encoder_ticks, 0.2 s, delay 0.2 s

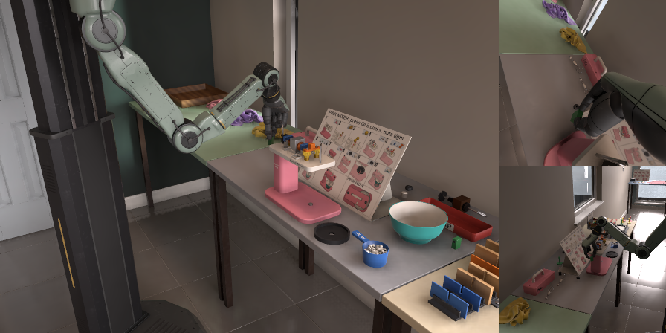R joints -55 25 100 19 -102 -32, 341 504 999, 0 -14 -99, -9 99 -14, 8, tips 19 36 148, 21 72 150, 8 54 76, -13 52 67. Torso joints 715. Base. Camera 1115 -917 1549, -48 79 -39, 86 51 -3
1421,2336,3186,2265,887,1681,8,19,36,148,21,72,150,8,54,76,-13,52,67,715,0,0,2048

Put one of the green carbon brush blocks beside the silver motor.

1469,2454,3105,2165,847,1788,0,22,52,143,23,57,145,8,54,76,-13,52,67,715,0,0,2048
